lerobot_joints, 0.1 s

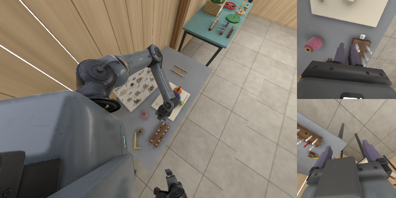R joints -29 7 -12 132 1 -103 13, 254 -197 220, 0 0 -100, 0 -100 0, 94. L joints 57 44 -106 109 -59 -34 11, 301 207 125, 0 1 -100, 68 -73 0, 17. Torso joints 667. Base. Head 80 68. Camera 170 56 954, 6 37 -93, 98 -17 0
{"right_j1.pos": -28.7, "right_j2.pos": 7.1, "right_j3.pos": -12.0, "right_j4.pos": 132.4, "right_j5.pos": 1.3, "right_j6.pos": -102.9, "right_j7.pos": 12.7, "right_grip.pos": 100, "left_j1.pos": 57.5, "left_j2.pos": 44.4, "left_j3.pos": -105.9, "left_j4.pos": 108.8, "left_j5.pos": -58.6, "left_j6.pos": -34.2, "left_j7.pos": 11.4, "left_grip.pos": 19, "t1.pos": 666.6, "forward.pos": 0.0, "left.pos": 0.0, "turn_left.pos": 0.0, "pan.pos": 80.0, "tilt.pos": 68.1}

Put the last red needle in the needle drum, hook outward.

{"right_j1.pos": -28.7, "right_j2.pos": 7.0, "right_j3.pos": -12.0, "right_j4.pos": 132.4, "right_j5.pos": 1.3, "right_j6.pos": -102.9, "right_j7.pos": 12.6, "right_grip.pos": 100, "left_j1.pos": 58.9, "left_j2.pos": 37.6, "left_j3.pos": -110.3, "left_j4.pos": 110.0, "left_j5.pos": -59.3, "left_j6.pos": -36.4, "left_j7.pos": -4.7, "left_grip.pos": 19, "t1.pos": 666.5, "forward.pos": -0.1, "left.pos": 0.0, "turn_left.pos": 0.0, "pan.pos": 80.0, "tilt.pos": 68.1}
